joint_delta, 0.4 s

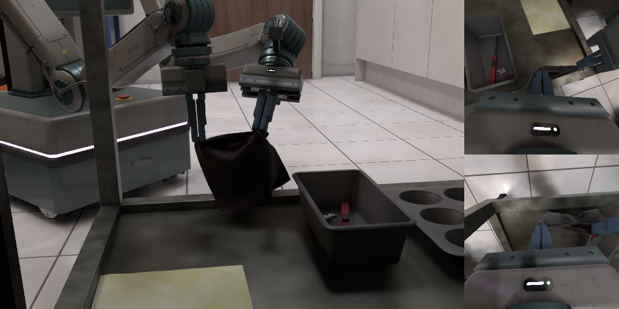R joints 34 -11 83 -14 -111 43, 663 -162 142, 10 -6 -99, 68 73 2, 2. L joints 40 -17 61 26 -81 124, 738 -79 150, 22 -67 -71, -92 -39 8, 2. Torso joints 155. Camera 1285 -788 354, -63 73 -27, 76 65 -3

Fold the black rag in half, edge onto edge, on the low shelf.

R501489525484479491501 L498501532501468509502
